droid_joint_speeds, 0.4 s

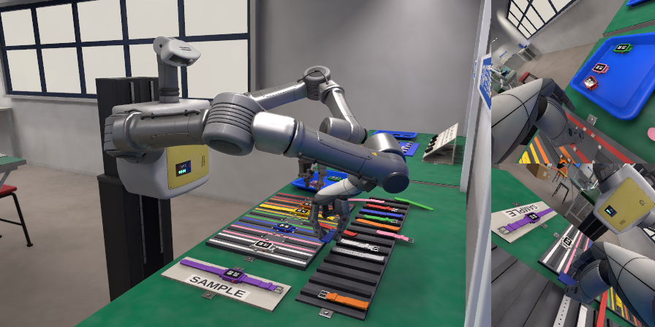R joints 98 36 -109 58 -39 100 32, 615 -111 52, 1 4 -100, -100 2 -1, 16, tips 16 35 134, 25 67 135, 7 67 135, -11 47 60. L joints 100 63 -108 106 -63 97 21, 446 265 46, 1 -1 -100, 85 -53 1, 27, tips 14 -21 134, 16 -81 135, 7 -47 80, -11 -43 71. Torso joints 570. Base. Camera 851 -956 444, -47 85 -24, 88 48 -1

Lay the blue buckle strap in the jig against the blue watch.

[-0.05, 0.53, 0.12, 1.01, 0.28, -1.33, 1.61, 0.99, 0.000, 0.000, 0.000, 0.000, 0.000, 0.000, 0.000, 0.000, 0.000, 0.000, 0.000, 0.000, -0.18, 0.61, -0.10, -0.12, 0.44, -0.25, 0.71, 0.75, 0.000, 0.000, 0.000, 0.000, 0.000, 0.000, 0.000, 0.000, 0.000, 0.000, 0.000, 0.000, -0.001, 0.000, 0.000, 0.000]
